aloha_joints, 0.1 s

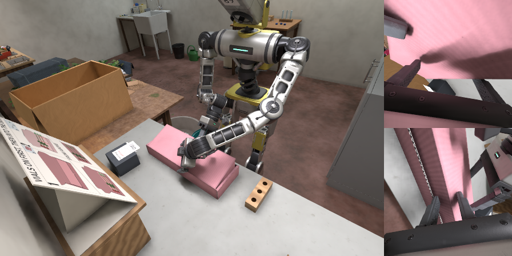R joints 13 0 -48 108 -23 -87 136, 442 -1 894, 70 -1 -71, 71 -2 70, 36. L joints 62 6 -65 41 96 -69 -31, 550 -32 877, -8 -65 -75, 76 44 -47, 110. Torso joints 463. Base. Camera 955 455 1535, -56 -55 -62, -64 77 -11
[1.079, 0.109, -1.126, 0.723, 1.674, -1.200, -0.546, 1.00, 0.235, 0.002, -0.842, 1.891, -0.403, -1.520, 2.380, 0.33, 0.463, 0.000, 0.000, 0.000]

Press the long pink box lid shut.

[1.077, 0.089, -1.129, 0.685, 1.679, -1.216, -0.549, 1.00, 0.226, 0.010, -0.846, 1.882, -0.413, -1.502, 2.389, 0.31, 0.462, 0.000, 0.000, 0.000]
